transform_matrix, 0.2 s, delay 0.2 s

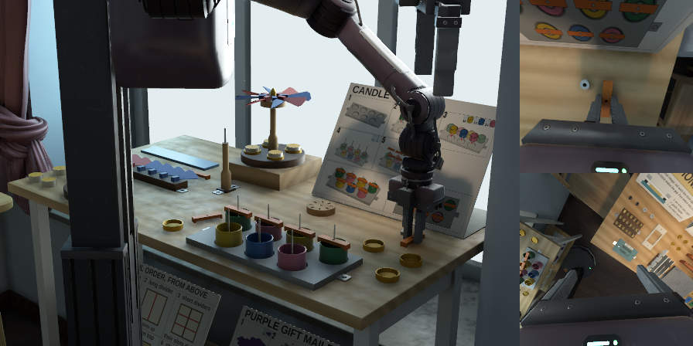R 393 -473 494, 0 0 -100, 0 -100 0, 110. L 508 204 16, 0 0 -100, 73 -68 0, 16. Base. Camera 215 -1367 665, -2 95 -31, 100 2 0
right matrix: 1.000 0.000 -0.002 0.393 0.000 -1.000 0.002 -0.473 -0.002 -0.002 -1.000 0.494; gripper: 0.110
left matrix: 0.681 0.732 -0.002 0.508 0.732 -0.681 0.002 0.204 0.000 -0.003 -1.000 0.016; gripper: 0.016
base: 0.000 0.000 0.000

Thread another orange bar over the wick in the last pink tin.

right matrix: 1.000 0.000 -0.003 0.393 0.000 -1.000 0.002 -0.473 -0.003 -0.002 -1.000 0.494
left matrix: 0.608 0.794 -0.002 0.506 0.794 -0.608 0.004 0.195 0.001 -0.004 -1.000 0.067; gripper: 0.012
